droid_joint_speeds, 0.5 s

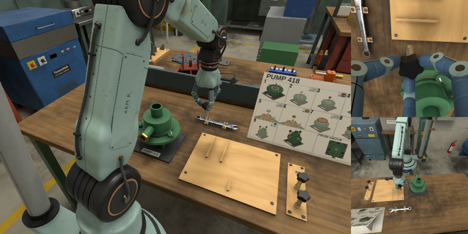R joints 10 12 102 1 58 -164, 443 -79 205, 1 -1 -100, -89 45 -1, 28, tips 0 -22 145, 20 11 146, -19 11 145. Torso joints 273. Base. Camera -199 -261 653, 71 35 -61, 43 -90 -2

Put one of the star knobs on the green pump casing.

[-0.60, -0.07, -0.10, -0.09, 0.17, 0.05, 0.90, 0.000, 0.000, 0.000, 0.000, 0.000, 0.000, 0.000, 0.000, 0.000, 0.000, 0.000, 0.000, 0.000]
